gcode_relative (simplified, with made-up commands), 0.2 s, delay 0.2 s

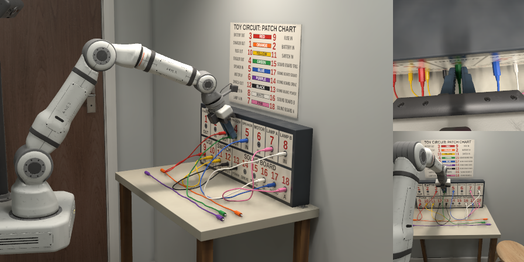R 730 155 174, 47 17 -87, 35 -94 1, 11. Base. Camera 327 -1771 592, 14 97 -20, 99 -14 1

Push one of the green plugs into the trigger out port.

G91 G1 X0.4 Y-0.1 Z-0.1 A0.1 B0.2 C0.0 S22.3
